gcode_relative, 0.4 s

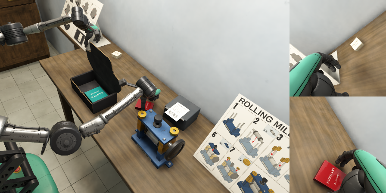R 710 -290 850, -1 1 -100, 82 57 0, 71, tips 15 4 125, 24 90 126, 6 90 125, -10 40 66, -21 39 59. L 685 168 953, -10 27 -96, -95 -31 1, 58, tips 15 -10 125, 24 -84 126, 6 -84 125, -10 -40 66, -22 -39 60. Base. Camera 229 -797 1559, 49 53 -69, 78 -62 7

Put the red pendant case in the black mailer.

T1 G91 G1 X0.0 Y0.6 Z-11.2 A0.0 B0.0 C0.0 S71.3
T2 G91 G1 X0.0 Y0.0 Z0.0 A0.0 B0.0 C0.0 S58.6
